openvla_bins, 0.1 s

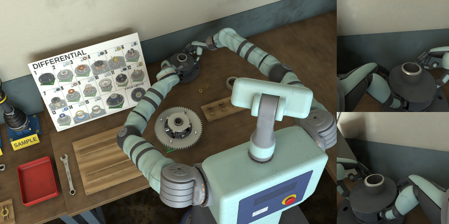R 93 -242 1487, -47 77 44, -66 -64 40, 37, tips 12 7 105, 13 75 106, 6 37 53. L 30 -196 1459, 50 4 86, 66 63 -41, 37, tips 12 -5 104, 12 -72 105, 6 -37 54. Base. Camera 1180, -1 -52 -85

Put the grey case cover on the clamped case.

128 127 127 128 128 128 70 128 128 128 128 128 128 128 128 128 128 128 126 128 128 128 69 128 128 128 128 128 128 128 128 128 128 128 128
